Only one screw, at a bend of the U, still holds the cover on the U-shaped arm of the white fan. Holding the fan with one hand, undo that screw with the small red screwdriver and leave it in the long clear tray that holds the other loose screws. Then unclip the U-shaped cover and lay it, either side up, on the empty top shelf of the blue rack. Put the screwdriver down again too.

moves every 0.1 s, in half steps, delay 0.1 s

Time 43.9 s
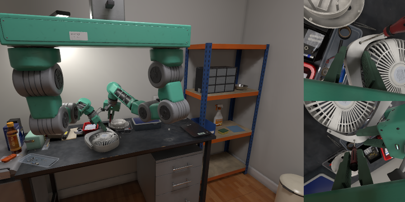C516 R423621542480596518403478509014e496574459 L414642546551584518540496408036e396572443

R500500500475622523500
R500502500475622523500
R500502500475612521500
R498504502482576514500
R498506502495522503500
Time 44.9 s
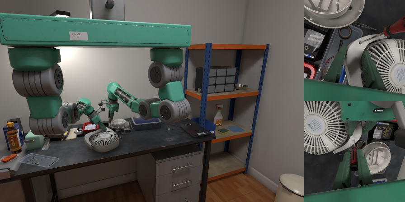C516 R423621543479596518434473570014e496571459 L414642546551584518540496408036e396572443

R500506500527376478500
R498506500527374478500
R498504500527376478500
R498506500527376478500
R498506500527376478500
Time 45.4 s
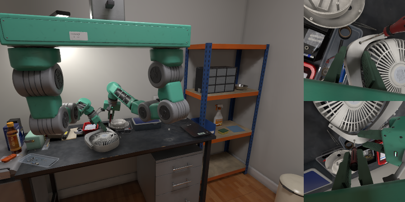C516 R423621543480596518406486469014e496574460 L414642546551584518540496408036e396572443

R498506500525376477500
R498506500525374479500
R498506500525374479500
R498506500527374480500
R498506500527374478500
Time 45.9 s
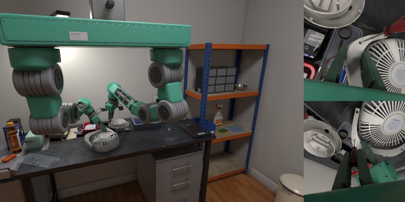C516 R423621543480596518482514403014e495577460 L414642546551584518540496408036e396572443

R498506498527374478500
R498506498525376479500
R498506498525374479500
R498506498525376477500
R498506498525376477500
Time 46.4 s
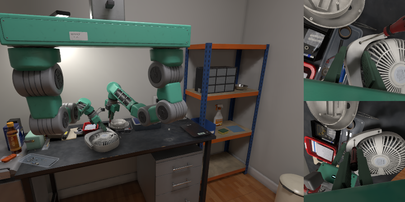C516 R423621543480596518579527445014e495580460 L414642546551584518540496408036e396572443

R498506498525376477500
R498506498525374477500
R498506498525374477500
R500506498523382479500
R500506500514422486500
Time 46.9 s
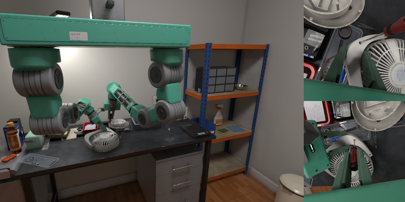C516 R423621543480596519587509548014e495583461 L414642546551584518540496408036e396572443

R500506500505466495500
hold
hold
R500504498
R500500498500506502500
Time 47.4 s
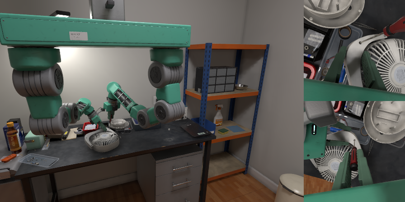C516 R423621543480596518567500575014e494584461 L414642546551584518540496408036e396572443

R500500498491546509500
R500500498479590517500
R500500500475614521500
R498500500473618522500
R498500500473622522500
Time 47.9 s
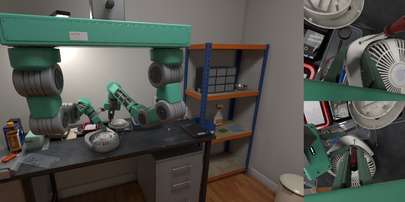C516 R423620542480596518596516521014e495583461 L414642546551584518539496408036e396572443

R498502500473622522500
R500500498473622522500
R500500498475620523500
R498500500475620523500
R498502500472620524500
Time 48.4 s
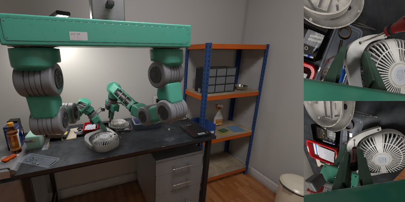C516 R423621542480596519558527423014e495580460 L414642546551584518539496408036e396572443

R498500500472620524500
R498500500472622524500
R498500500473620522500
R498500500475620523500
R500500500475620523500
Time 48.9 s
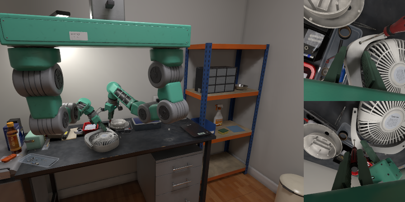C516 R423621542480596518455507411014e496576460 L414642546551584518540496408036e396572443

R500500500474622525500
R500500500474622525500
R498500500473622522500
R498500502475620523500
R500500502475620523500
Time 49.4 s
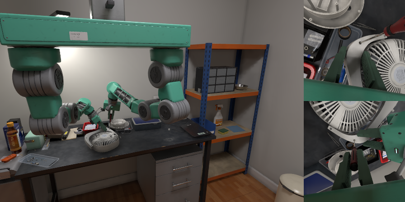C516 R423620542480596518402480499014e496572459 L414642546551584518539496408036e396572443

R500500500475620523500
R500502500475622523500
R500502500475622523500
R500502500475612521500
R500504500484574514500
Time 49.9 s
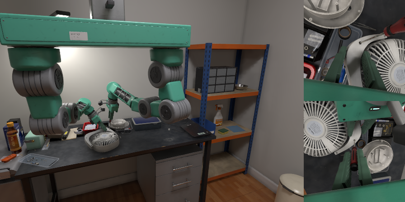C516 R423620542480596518458475587014e496569459 L414642546551584518540496408036e396572443

R498506502495522503500
R498506500509458493500
R498506500518408484500
R500506500525384479500
R500506500527376478500
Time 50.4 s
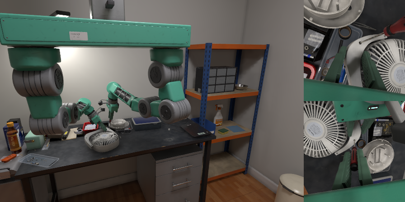C516 R423621543480596518442473577014e496568459 L414642546551584518540496408036e396572443

R500506500527376478500
R500506500527376478500
R498504500527374478500
R498504502527374478500
R498504502525376477500
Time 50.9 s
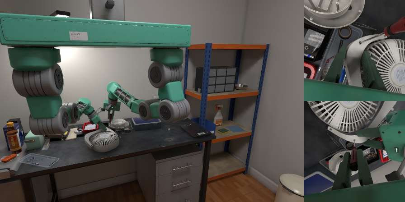C516 R423621542480596518404483480014e496572459 L414642546551584518540496408036e396572443

R498506500527376478500
R498506500527374480500
R498506500527374480500
R498506500525376479500
R498506500527376480500
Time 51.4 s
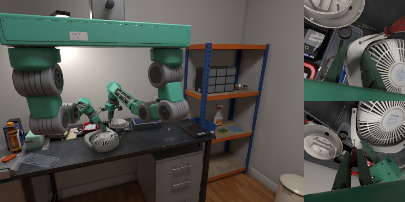C516 R423621543480596518472512405014e496575460 L414642546551584518540496408036e396572443

R498506500527374480500
R498506498527376480500
R498506498527374478500
R498506498525376477500
R498506500525376477500
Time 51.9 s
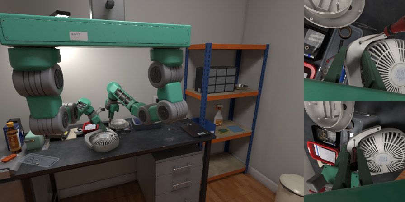C516 R423621543480596519572527436014e496578460 L414642546551584518540496408036e396572443

R498506500525374477500
R498506498525374477500
R498506498525376479500
R500506498525374479500
R500506498525382479500
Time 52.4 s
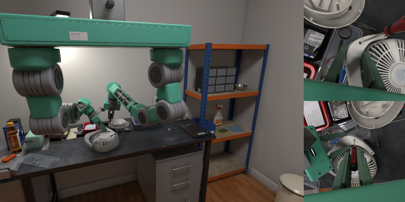C516 R423620543480596518592512538014e495581461 L414642546551584518540496408036e396572443

R500506498516424486500
R498506500507466493500
R500506500
hold
hold
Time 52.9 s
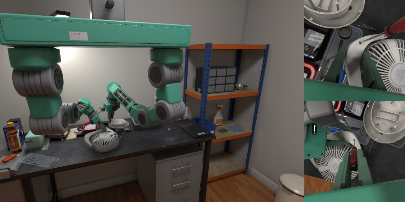C516 R423620543480596518567500575014e495583461 L414642546551584518540496408036e396572443

R500504498
R500500498498506502500
R500500498489546509500
R500500500479588517500
R500500500475614521500
R500500500473622522500
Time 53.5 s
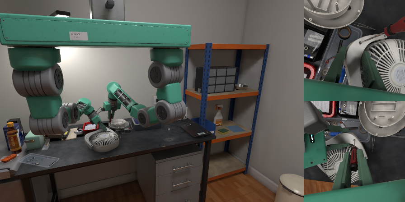C516 R423620542480596518586508551014e495582461 L414642546551584518539496408036e396572443

R498502500475622523500
R498502500475622523500
R498500498473620522500
R498500500472620524500
R498500500472620524500
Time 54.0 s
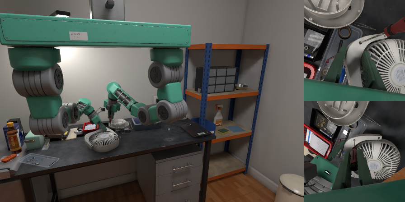C516 R423620542480596518581527447014e495579460 L414642546551584518540496408036e396572443

R498500500475620523500
R498500500475622523500
R498500500472622524500
R500500500472622524500
R500500500474622525500
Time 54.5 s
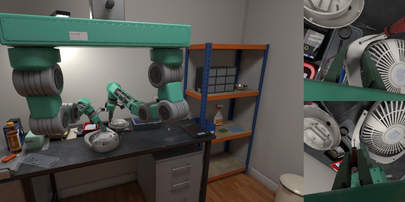C516 R423620542480596518486516402014e496575460 L414642546551584518540496408036e396572443

R498500500475620523500
R498500500475620523500
R498500502475620523500
R500500500474620525500
R500502500474622525500e502504500 Le500496502
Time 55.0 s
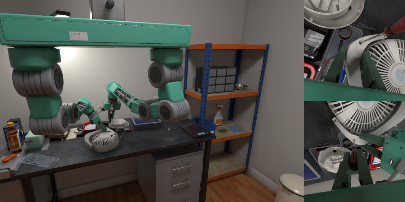C516 R423620542480596518407487466014e496572459 L414642546551584518540496408036e396572443

R500500500475622523500
R498500502473620522500
R500500502473622522500
R500500500475622523500
R500502500477612521500
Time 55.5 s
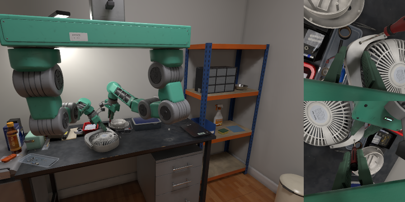C516 R423620542480596518432473568014e496570459 L414642546551584518540496408036e396571443

R498504500484574514500
R498506502495522503500
R498506502509458493500
R500506500520410485500
R500506500525384479500
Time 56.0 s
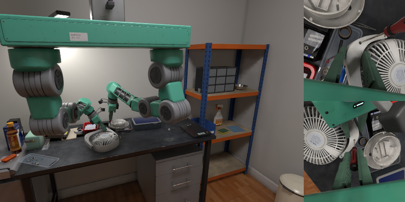C516 R423620543480596518468476592014e496568459 L414642546551584518540496408035e396571443

R500506500527378478500
R500506500527376478500
R500506500527376478500
R500506502525376477500
R498506502525374477500
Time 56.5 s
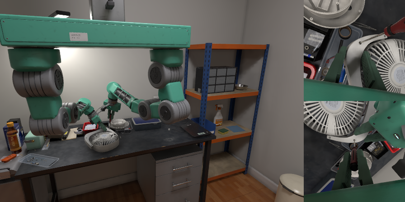C516 R423620542480596518403477513014e496572459 L414642546551584518540496408035e396571443

R498506500527374478500
R498506500527376480500
R500506500527376480500
R498506500527376480500
R498506500527376480500
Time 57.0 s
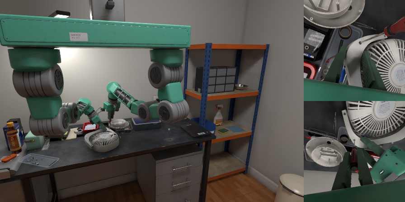C516 R423620543480596518443503418014e496575460 L414642546551584519540496408035e396571443

R498504500527376478500
R498506500527374478500
R498506500527374480500
R498506500525374479500
R498506500525376479500
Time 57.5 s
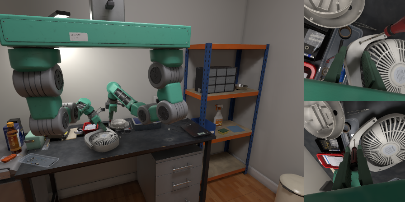C516 R423620543480596518546526415014e495578460 L413642546551584518540496408035e396571443

R498506498527376478500
R498506498527374480500
R498506498527374478500
R498506500525376477500
R498506500525376477500
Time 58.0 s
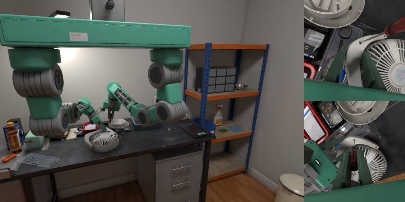C516 R423620543480596518598519507014e495581461 L414642546551584518540496408035e396571443

R500506500523384479500
R500506498516424488500
R500506498507466495500
hold
hold
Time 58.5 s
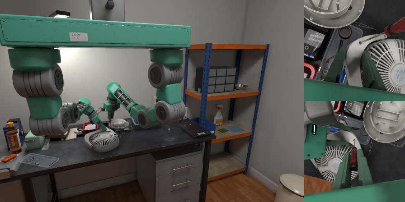C516 R423620543480596518567500574014e495583461 L414642546551584518540496408035e396571443

R500502498
R500500498498506502500
R500500498489546509500
R500500500479590517500
R500500500475614523500
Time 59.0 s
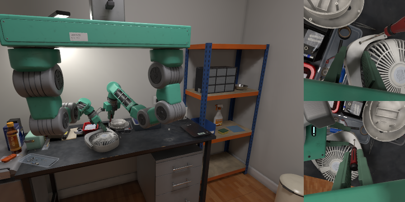C516 R423620542480596518575503566014e495583461 L414642546551584518539496408035e396571443

R500500500475618523500
R498500500475620523500
R498500500473622522500
R498500500473620522500
R498502500473620522500
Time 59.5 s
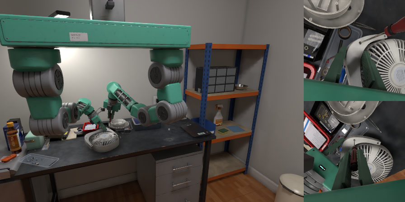C516 R423620542480596518591525467014e495580460 L414642546551584518540496408035e396571443

R498500500475622523500
R498500498475620523500
R498500500474622525500
R500502500472622524500
R500500500472620524500
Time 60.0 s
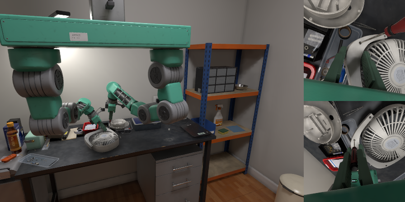C516 R423620542480596518507520402014e496577460 L414642546551584518540496408035e396571443

R498500500474620525500
R498500500475622523500
R498500500475620523500
R498500502474622525500
R500500502474622525500
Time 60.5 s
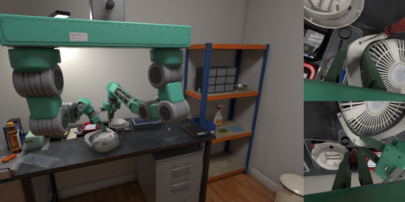C516 R423620542480596518416493447014e496573459 L414642546551584518540496408035e396571443

R500500500474622525500e500502500 Le500498500
R500500500475620523500
R498500500475622523500
R498500502473622522500
R500502502473620522500
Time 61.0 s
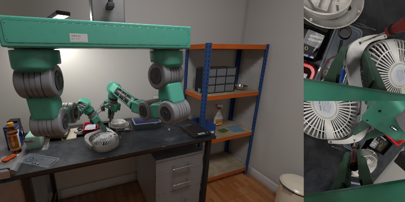C516 R423620542480596518418473551014e496571459 L414642546551584518539496408035e396571443

R500502500477612521500
R500504500486574514500
R498506500495522505500
R500506502507458493500
R498506502519408482500
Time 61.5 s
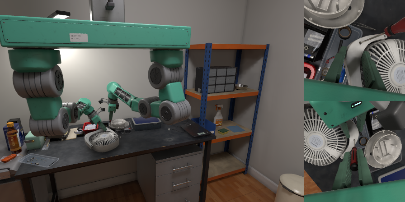C516 R423620542480596518478477595014e496569459 L414642546551584518540496408035e396571443

R500506500525382479500
R500506500527376480500
R500506500527378480500
R498504500527374478500
R498504500527374478500
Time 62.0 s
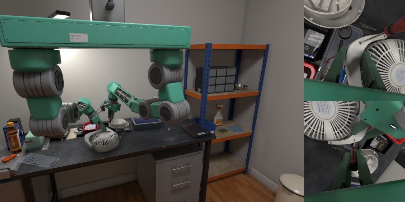C516 R423620542479596518410474534014e496572459 L414642546551584518540496408035e396571443

R498506500527374478500
R498506500527376480500
R498504500527376480500
R498504502527376480500
R498504502527376480500
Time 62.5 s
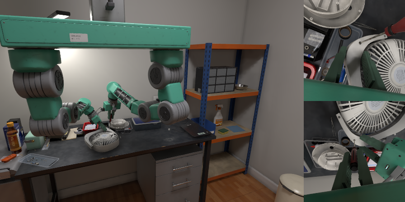C516 R423620542480596518427497432014e496575460 L414642546551584518540496408035e396571443

R498504500527376480500
R498504500527374480500
R498504500527376478500
R498504500525374477500
R498504500525374477500
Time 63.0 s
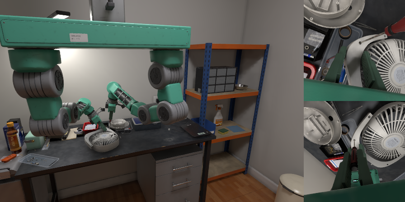C516 R423620543480596518526523406014e495578460 L414642546551584518540496408035e396571443

R498506500525376479500
R498506498525376479500
R498506498525376479500
R498506498527374480500
R498506498525374477500
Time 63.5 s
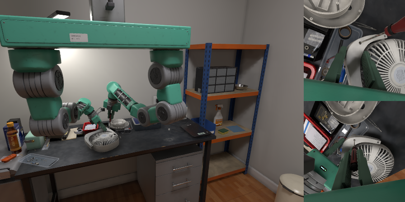C516 R423620543480596518596523485014e495581461 L414642546551584518540496408035e396571443

R498506498525376477500
R498506500523384479500
R500506500516422488500
R500506500507468495500
hold
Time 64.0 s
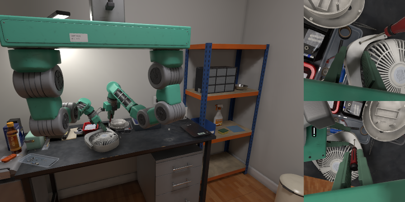C516 R423620543480596518568501573014e494584461 L414642546551584518540496408035e396571443

hold
R500506500500498500500
R500504498
R500502498
R500500498
hold
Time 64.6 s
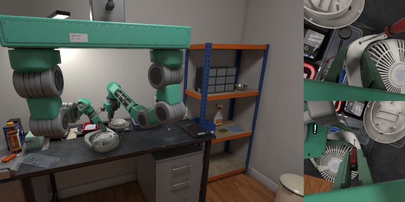C516 R423620542480596519566500575014e495584461 L414642546551584518540496408035e396571443

R500500500
hold
hold
R500498500
R502498500
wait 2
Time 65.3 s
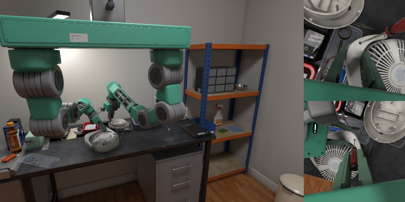C516 R423620542480596518566500575014e495584461 L414642546551584518539496408035e396571443

hold
hold
hold
R500498502
hold
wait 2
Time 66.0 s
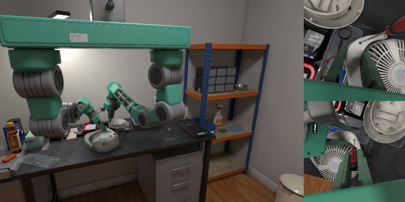C516 R423620542480596518566500575014e495584461 L414642546551584518540496408035e396571443

hold
R500498500
hold
hold
hold
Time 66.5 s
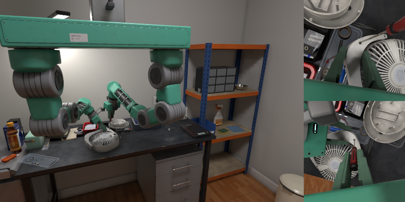C516 R423619542480596518566500575014e495584461 L414642546551584518540496408035e396571443

hold
hold
hold
hold
R500498500
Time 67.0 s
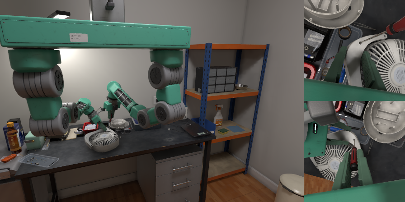C516 R423619542480596518566500575014e495584461 L414642546551584518540496408035e396571443

hold
R500496498
R500496498
R500494498
R500494500
